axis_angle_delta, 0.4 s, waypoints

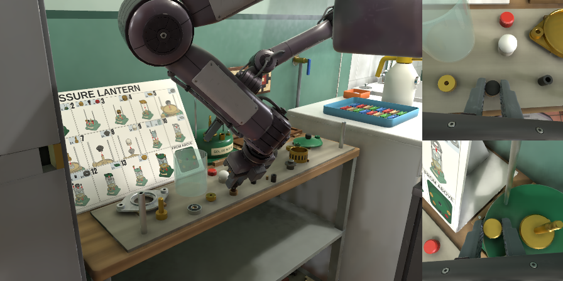R 545 77 88, 39 44 -81, 74 -67 0, 26. L 314 183 44, 58 -8 -81, -14 -99 0, 20. Base. Camera -243 740 433, 72 -61 -33, -65 -76 0

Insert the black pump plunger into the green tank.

right position: 0.2 0.2 0.0; rotation: 0.00 0.00 -1.00 51.2; gripper: 2.0
left position: 0.0 0.0 -0.1; gripper: 1.5
base: 0.0 0.0 0.0
